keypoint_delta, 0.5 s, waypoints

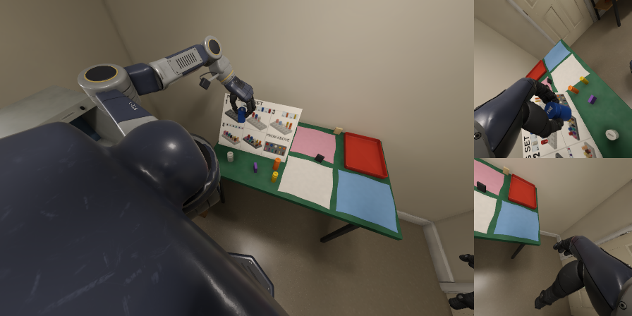R 485 427 1, 0 100 0, 79 0 62, 96, tips 15 -12 123, 21 106 124, 4 106 125, -13 107 122, -28 104 102. L 21 396 544, 5 99 13, -93 0 37, 27, tips 15 -24 125, 23 -66 126, 6 -66 125, -10 -42 56, -22 -42 51. Base. Head 52 52. Camera 737, 0 79 61, 100 0 0

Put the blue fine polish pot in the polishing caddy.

R501500501500501500500501500 L501501501513500495486500506t502482495i498512496m500506498r500500500l501500500 B561552502
